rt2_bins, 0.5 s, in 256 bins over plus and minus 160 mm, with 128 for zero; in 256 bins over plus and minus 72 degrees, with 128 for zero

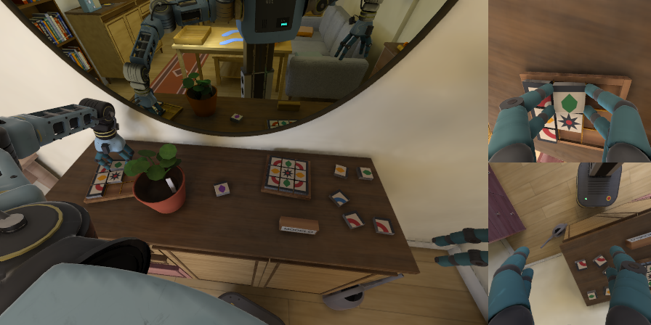R 364 -303 231, 0 0 -100, 0 100 0, 112, tips 19 -66 131, 19 66 131, -19 66 131, -19 -66 131. L 324 666 34, -16 11 -98, 57 -80 -18, 42, tips 19 28 131, 19 -30 131, -19 -29 131, -19 29 131. Base. Head 26 50. Camera 121 36 588, 58 28 -77, 44 -90 0

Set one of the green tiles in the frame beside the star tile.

0 128 128 128 128 128 128 0 128 128 128 128 128 128 128 128 128 128 128 128 127 127 128 130 126 128 193 128 128 128 128 128 128 128 128 128 128 128 128 128 128 128 128 128
